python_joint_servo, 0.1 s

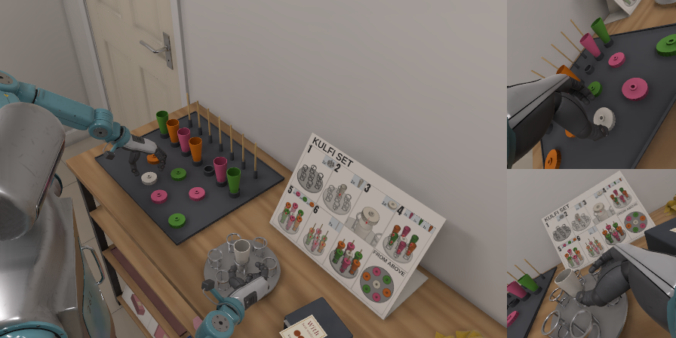R joints 49 29 -79 102 -17 -28 147, 487 66 82, 10 93 -34, 99 -11 0, 29, tips 15 16 124, 16 77 125, 6 44 74. L joints 70 113 -100 115 73 -18 16, 308 538 55, 0 -1 -100, -100 -6 0, 60, tips 15 -10 124, 21 -84 125, 4 -85 126. Torso joints 337. Base. Camera 275 -646 1083, 23 71 -67, 95 -30 1
right.servo_j([0.862, 0.508, -1.387, 1.777, -0.288, -0.480, 2.570])
right.gripper.move(0.029)
right.move_thumb(0.015, 0.016, 0.124)
right.move_index(0.016, 0.077, 0.125)
right.move_middle(0.006, 0.044, 0.074)
left.servo_j([1.225, 1.965, -1.746, 1.999, 1.274, -0.321, 0.285])
left.gripper.move(0.060)
left.move_thumb(0.015, -0.010, 0.124)
left.move_index(0.021, -0.084, 0.125)
left.move_middle(0.004, -0.085, 0.126)
torso.move(0.337)
base.move(0.000, 0.000, 0.000)

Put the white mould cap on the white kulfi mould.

right.move_thumb(0.015, 0.017, 0.124)
left.servo_j([1.215, 1.965, -1.742, 1.990, 1.297, -0.315, 0.261])
left.move_middle(0.004, -0.084, 0.126)
